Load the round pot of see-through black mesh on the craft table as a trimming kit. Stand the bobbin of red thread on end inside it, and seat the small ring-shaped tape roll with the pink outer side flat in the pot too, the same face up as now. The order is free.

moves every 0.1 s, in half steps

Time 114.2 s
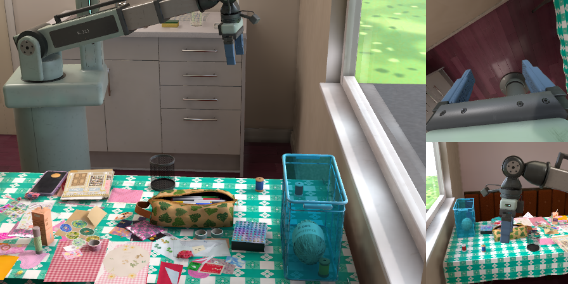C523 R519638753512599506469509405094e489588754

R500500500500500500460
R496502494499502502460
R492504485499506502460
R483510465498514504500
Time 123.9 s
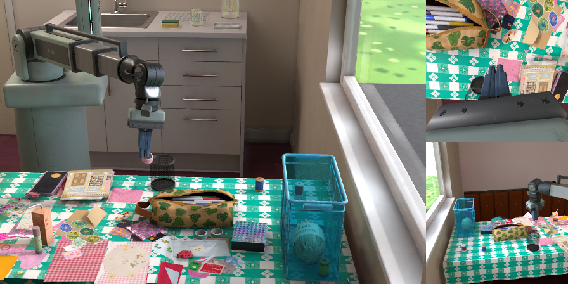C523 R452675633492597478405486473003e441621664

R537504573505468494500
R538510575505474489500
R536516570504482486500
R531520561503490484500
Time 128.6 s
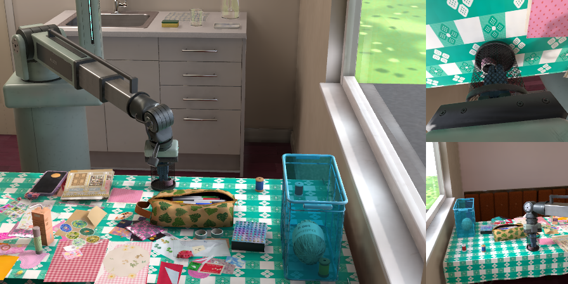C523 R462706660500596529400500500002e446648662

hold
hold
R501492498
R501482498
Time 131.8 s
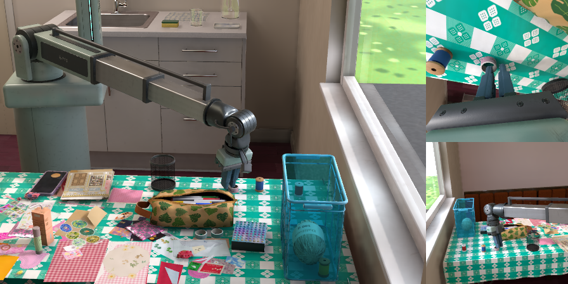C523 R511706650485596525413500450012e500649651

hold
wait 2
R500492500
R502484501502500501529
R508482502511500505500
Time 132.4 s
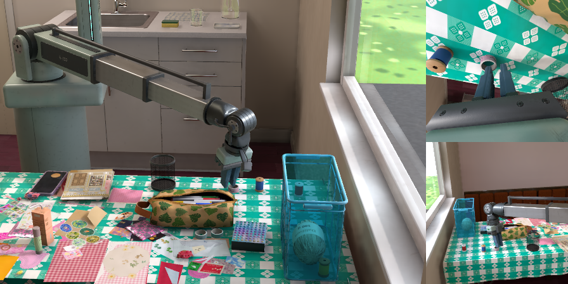C523 R511705650485595526413500450016e500648651

R515486501519500511500
R518492500521500512500
R515498501519500511500
R508500502512500508500
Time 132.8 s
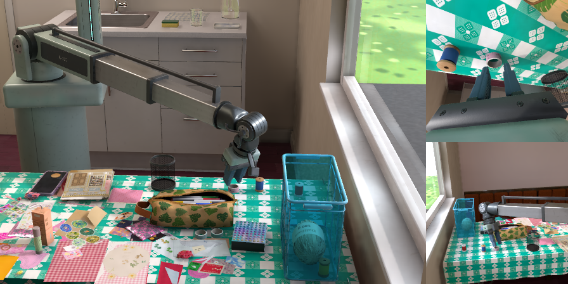C523 R514703650477589539413500450032e508649644

hold
hold
hold
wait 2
R501506498
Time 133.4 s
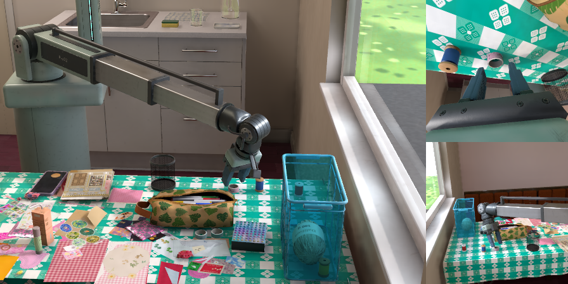C523 R514703650476588540413500450045e509650643

R502512496
R502518496
R502520496
R501518498
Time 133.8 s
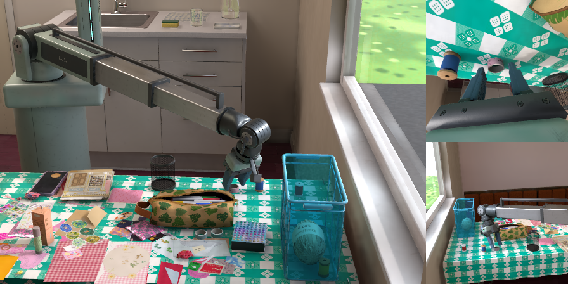C523 R515706650476588540413500450045e509653642

R500512500
R500506500
hold
R500500500500500500497
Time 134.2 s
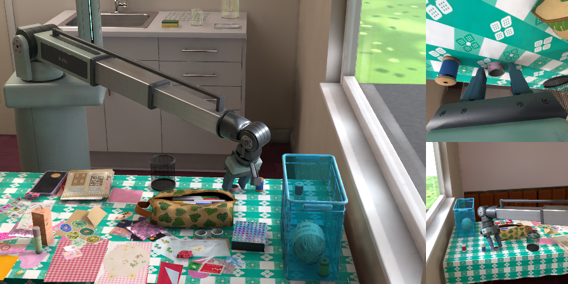C523 R515708650476588540413500450045e509655642

hold
hold
hold
R502500501501500498497
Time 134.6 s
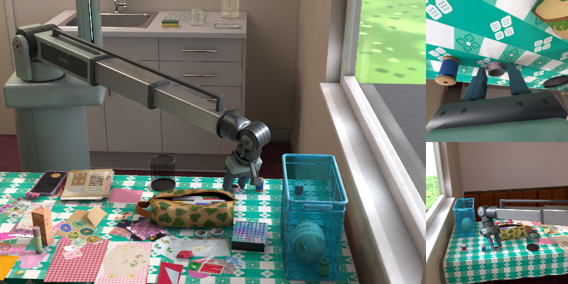C523 R515708650476588541413500450039e509655642

hold
R500500500500500500497
hold
R500500500500500500497
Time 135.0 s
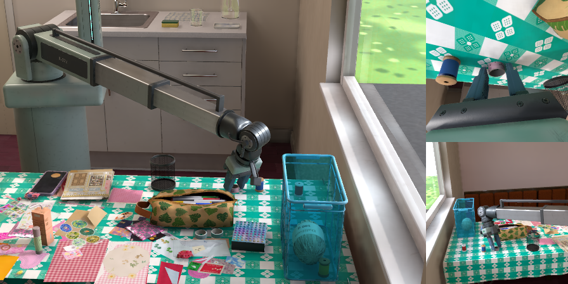C523 R515708650477588541413500450036e509655642

hold
R500500500500500500497
hold
R500500500500500500497
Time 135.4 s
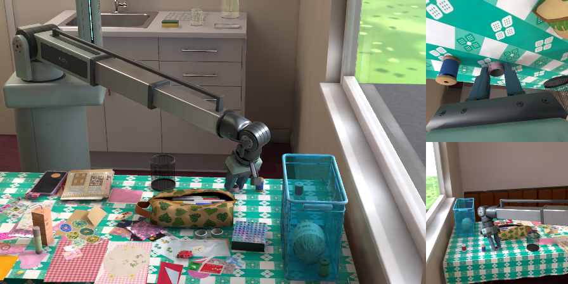C523 R515708650477588541413500450030e509655642

hold
R500500500500500500497
hold
hold
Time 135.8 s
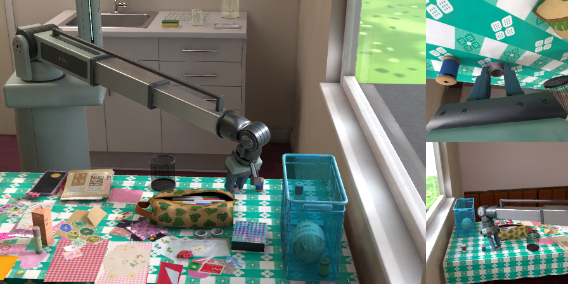C523 R515708650477588541413500450028e509655642

R500496500491500496500
R500490500481500489500
R500488500474500485500
R500488500468500483500
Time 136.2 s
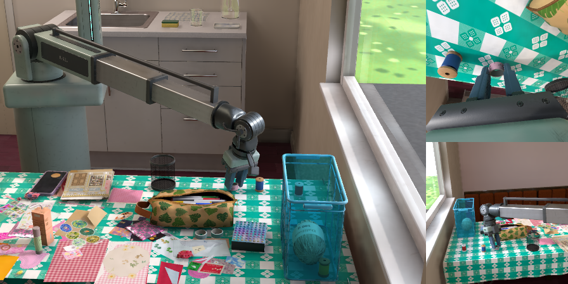C523 R515706649484595527413500450028e506650648

R499492502467500480500
R498496499467500480500
R499498497469500481500
R500498500467500480500
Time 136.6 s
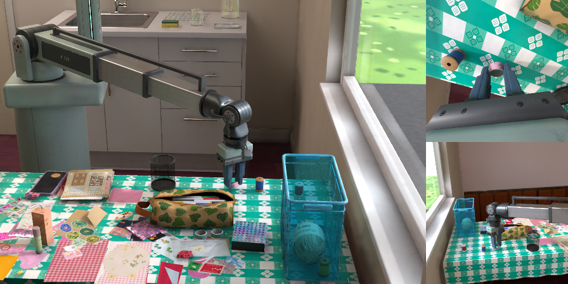C523 R515705649497600506414500450028e497646661

R502498501466500482500
R502498501466500482500
R500500500467500480500
R497500501467500480500
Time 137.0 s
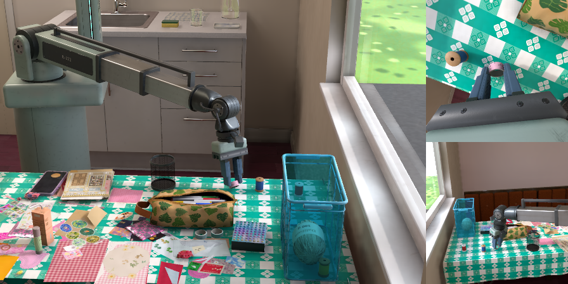C523 R515705649511598481414500450028e489647675

R500500500467500480500
R500500500469500481500
R500498500468500483500
R500498500466500482500
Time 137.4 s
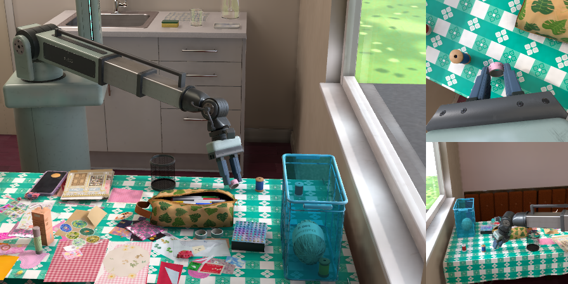C523 R515705649524588459414500450028e481651688

R500500500467500480500
R500500500467500480500
R500500500466500482500
R498502499468500483500
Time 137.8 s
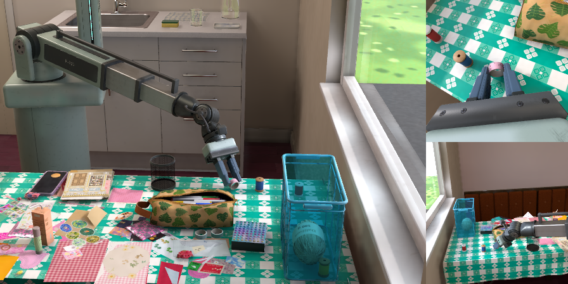C523 R515705649535571439414500450028e474660698

R499506497471500482500
R501508498473500483500
R502508501476500486500
R501506503481500489500
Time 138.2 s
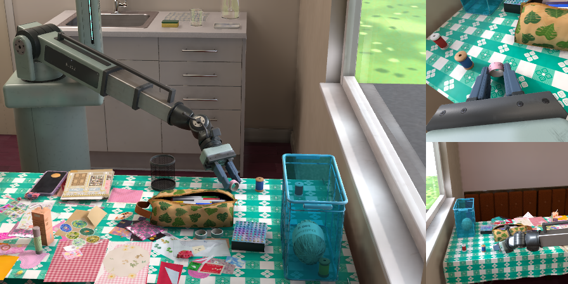C523 R515706649544551426414500449028e470670705

R500504500488500492500
R500502500495500497517
hold
R498500499
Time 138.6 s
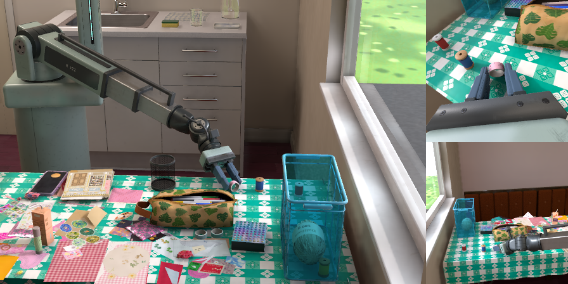C523 R515707650545547424414500449036e469673706

hold
hold
hold
hold
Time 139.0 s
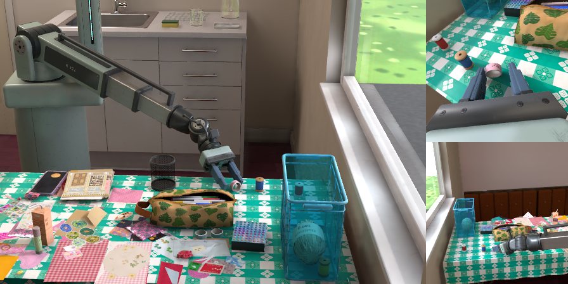C523 R515707649545547424414500450045e469673706

hold
hold
R501498498511500505500
R501496498519500511500
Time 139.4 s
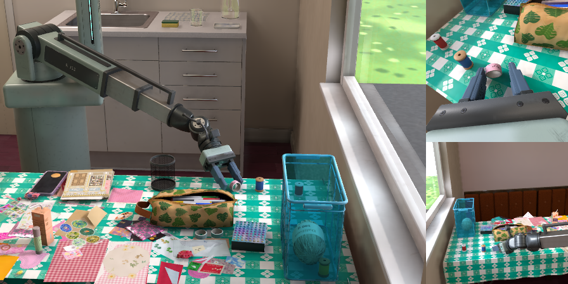C523 R515706649543552426414500450045e469671705

R501494498526500515500
R500496500529500518500
R502496501531500519500
R503498499534500518500
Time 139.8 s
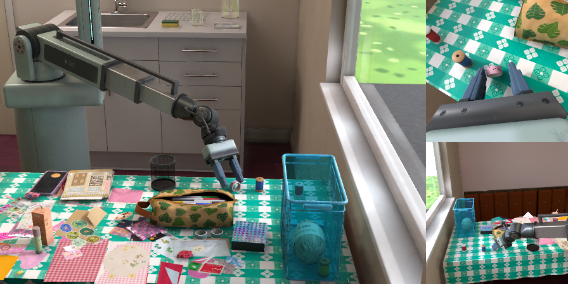C523 R515705649535571439414500450045e474661699

R501498498534500518500
R501498498531500519500
R501500498531500519500
R501500498532500517500
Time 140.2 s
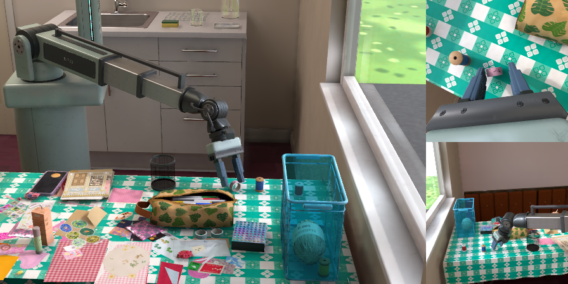C523 R515705649525586456414500450045e480652688

R501500498532500517500
R501502498531500519500
R501502498531500519500
R501502498533500520500
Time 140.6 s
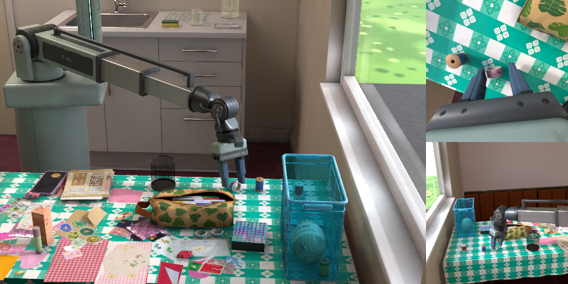C523 R515705648511598481414500450045e488647676

R501502498531500519500
R502502496531500519500
R501500498532500517500
R503502499534500518500
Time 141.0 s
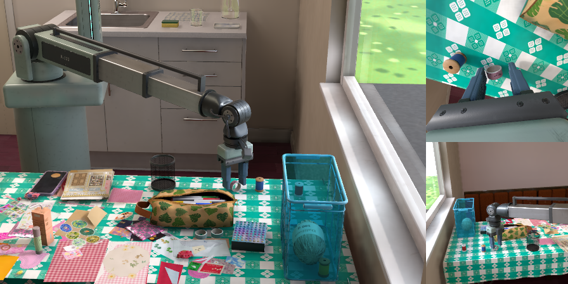C523 R516706648498600505414501450045e497646662

R503502499533500520500
R501502498531500519500
R499504497531500519500
R498508499531500519500
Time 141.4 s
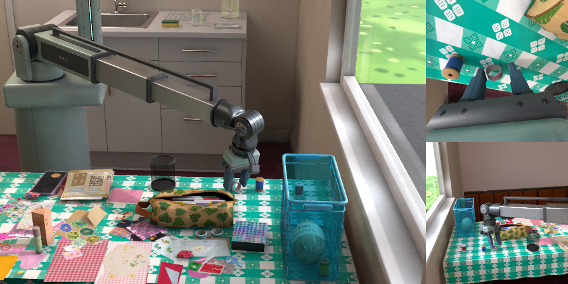C523 R516706648483594528414500450045e505649649

R500508500528500515500
R502506501523500513500
R500504500512500508500
hold
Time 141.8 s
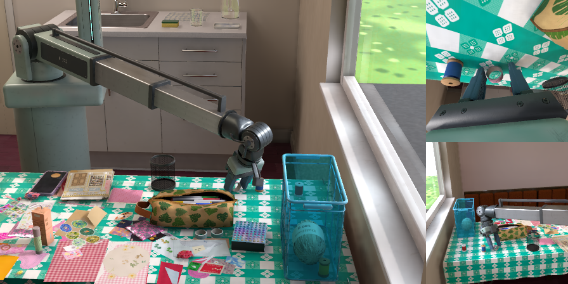C523 R516708648476588540414500450045e511654641

hold
hold
R504502502
R507502503500500500497
hold
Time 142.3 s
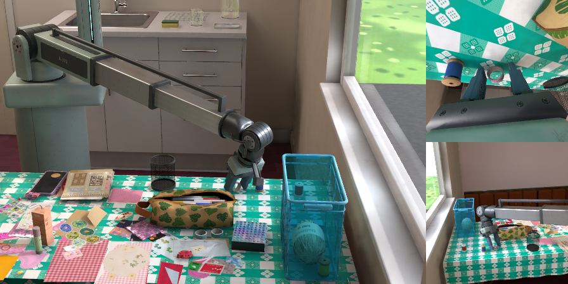C523 R516708648476588540414500450045e511654641

R502500501
hold
R500500500500500500497
hold
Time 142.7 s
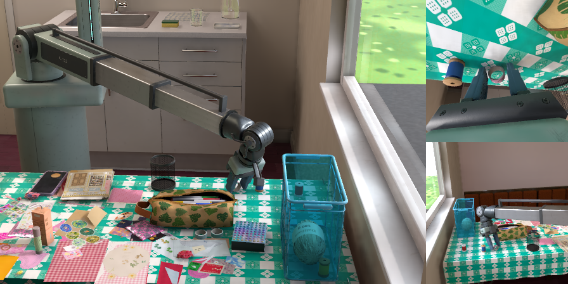C523 R517708648476588540414500450039e511654641

R500500500500500500497
hold
R500500500500500500497
hold
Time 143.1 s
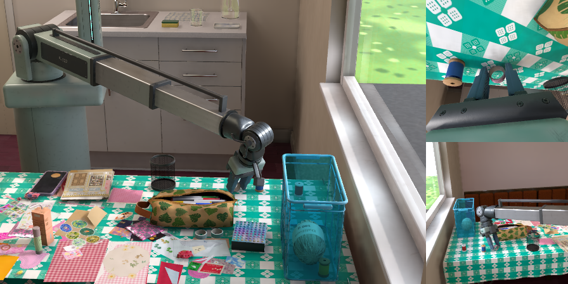C523 R517708648476588540414500450033e511654641

R500500500500500500497
hold
R500500500500500500497
hold
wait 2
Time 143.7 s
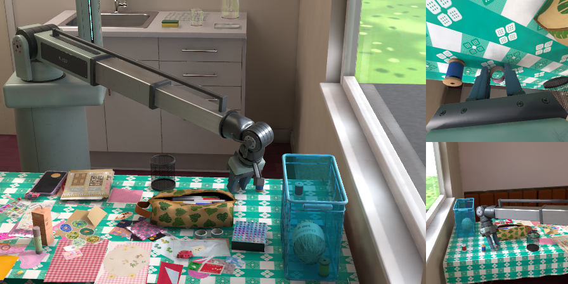C523 R517708648476588540414500450030e511654641

R500496500492500494500
R501492498481500489500
R500488500472500485500
R500488500469500481500
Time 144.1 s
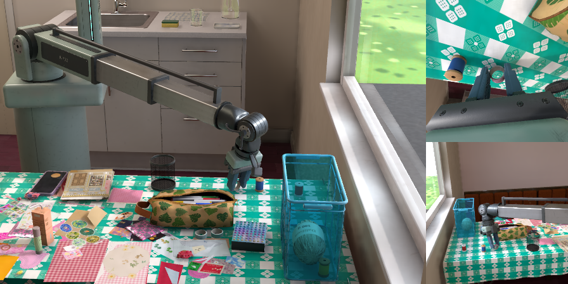C523 R517706648485595526414500450030e508650647

R500492500467500480500
R501496498467500480500
R501498498467500480500
R500498500467500480500
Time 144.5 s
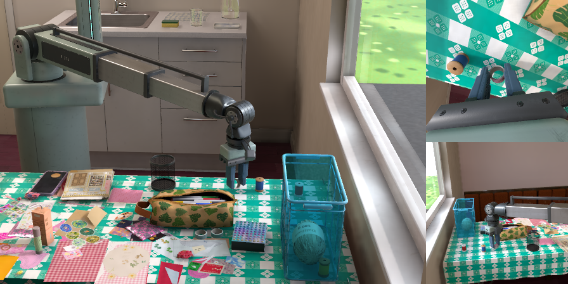C523 R517705648499600503414501449030e499646660

R500498500466500482500
R500498500466500482500
R499498502467500480500
R500498500467500480500
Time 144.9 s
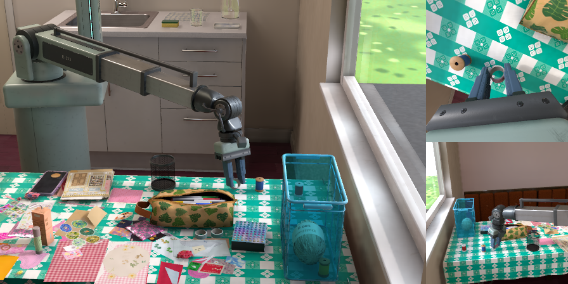C523 R517705648513597478414500449030e490647674

R500498500467500480500
R499500502469500481500
R499500502468500483500
R500498500466500482500
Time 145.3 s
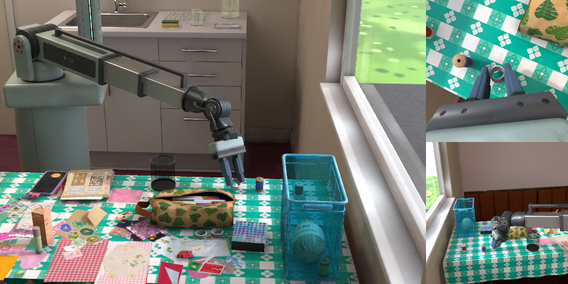C523 R517704648526586455414500449030e482651686

R499500502467500480500
R499500502467500480500
R499502502467502480500
R497504501469502481500
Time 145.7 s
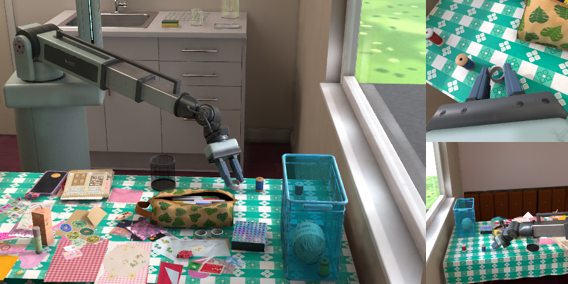C523 R517705648537568436413500450030e476660697

R497506501470500484500
R499508502472500485500
R502508501477500487500
R500506500483500490500
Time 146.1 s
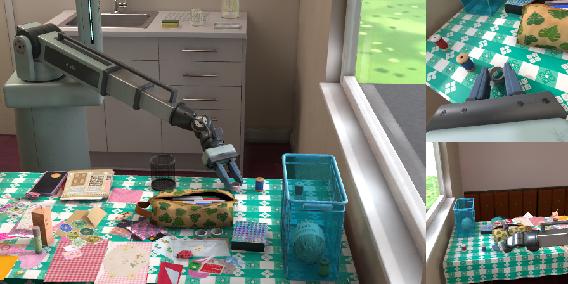C523 R517706649543550425414500450030e471670704

R500506500490500493500
R500502500496500498515
hold
R498500499500500500500
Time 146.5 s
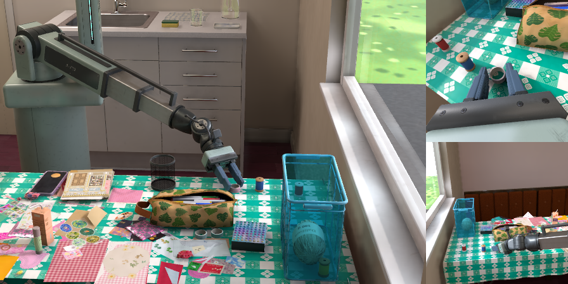C523 R517707649544547424414500450039e471673705

hold
hold
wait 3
R500490500505500504500
R497480501512500508500
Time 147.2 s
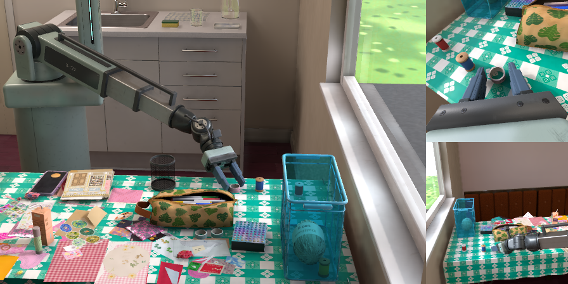C523 R516706649544549424414500450045e471671705

R494474504521500512500
R489474508528500515497
R487480514532500517500
R483488516531500519500
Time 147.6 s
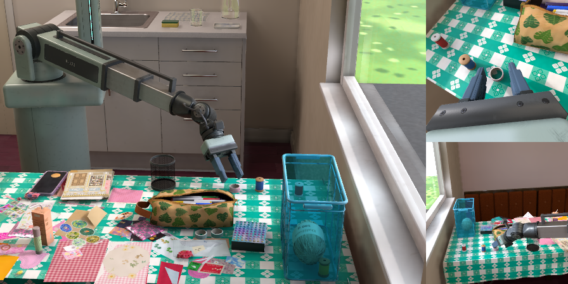C523 R514701650538566435413500450045e472658701

R481490517533500520500
R481490517534500518497
R482490516530500516500
R484494510523500513497
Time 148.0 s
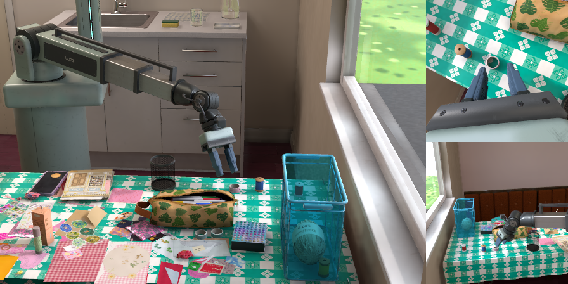C523 R511699654529582451414500450039e474648695

R490496506514500509500
R498500504505500503497
R500500500500500500500
R501500498500500500497
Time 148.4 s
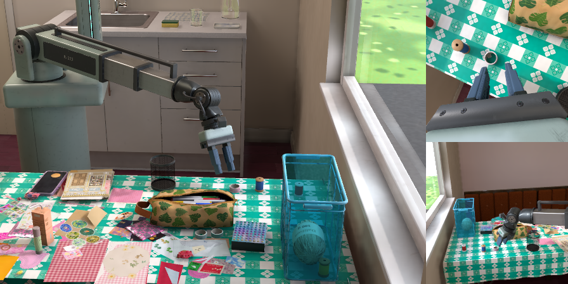C523 R509698655525588459414501450033e474645693

R500500500
R500500500500500500497
hold
R500500500500500500497
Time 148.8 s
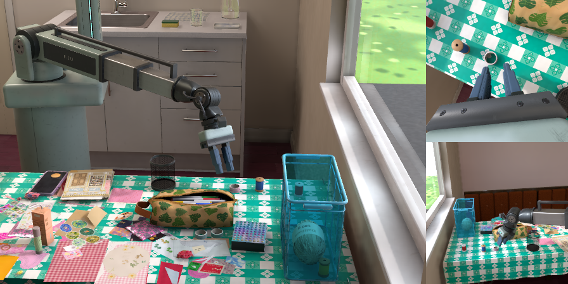C523 R509698655525588459414501450027e475645693

hold
R500500500500500500497
R503502495
R506508487500500500497
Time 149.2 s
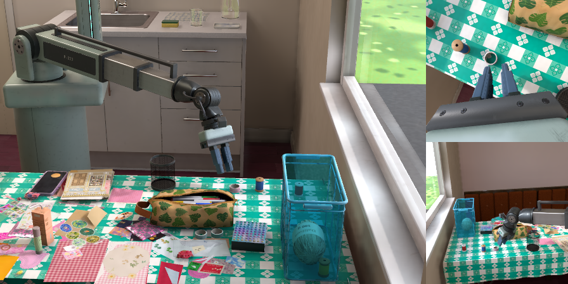C523 R509698654525588459414501450021e475645692

R513514477
R520520467
R522520464
R516514470
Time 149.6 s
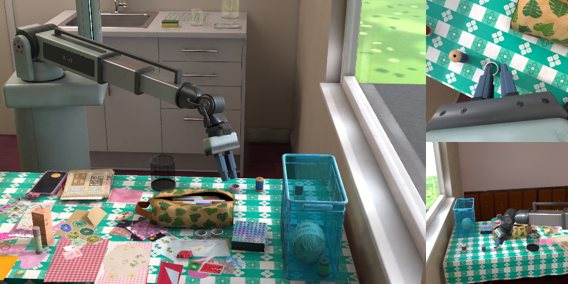C523 R513702648525588459414501450018e479649687

R510508483
hold
hold
R500500500
hold
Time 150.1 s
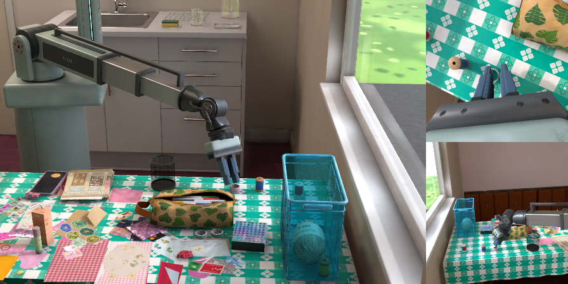C523 R514703646525588459414501450018e480650684

R500504500
R500510500
R500514500
R500516500
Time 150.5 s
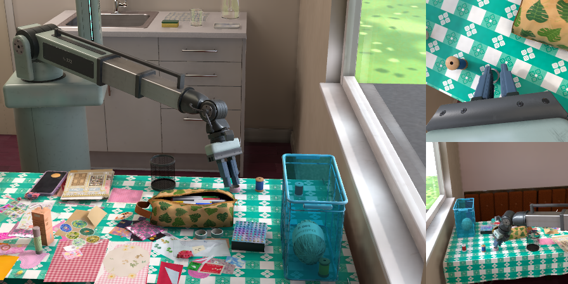C523 R514705646525588459414501450018e480651684

R500512500
R500508500
hold
R500500500500500500497
hold
